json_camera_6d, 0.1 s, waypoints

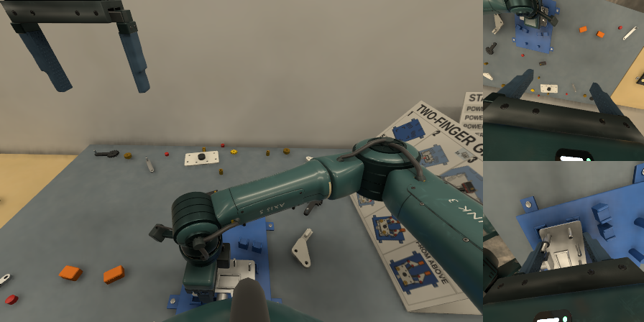R -65 242 417, 1 76 65, 4 -65 76, 72. L -205 -115 289, 0 76 65, -100 -2 2, 110. Base. Head 2 40. Camera 487, 0 -76 -64
{"right": {"position": [-0.065, 0.242, 0.417], "rotation": [-0.999, -0.021, 0.040, 0.044, -0.646, 0.762], "gripper": 0.072}, "left": {"position": [-0.205, -0.115, 0.289], "rotation": [-0.030, 0.645, -0.763, -1.000, -0.019, 0.023], "gripper": 0.110}, "base": [0.000, 0.000, 0.000], "head": [0.030, 0.701]}

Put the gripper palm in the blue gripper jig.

{"right": {"position": [-0.063, 0.242, 0.415], "rotation": [-0.999, -0.025, 0.025, 0.035, -0.640, 0.768], "gripper": 0.061}, "left": {"position": [-0.205, -0.115, 0.288], "rotation": [-0.029, 0.645, -0.763, -1.000, -0.019, 0.023], "gripper": 0.110}, "base": [0.000, 0.000, 0.000], "head": [0.046, 0.701]}
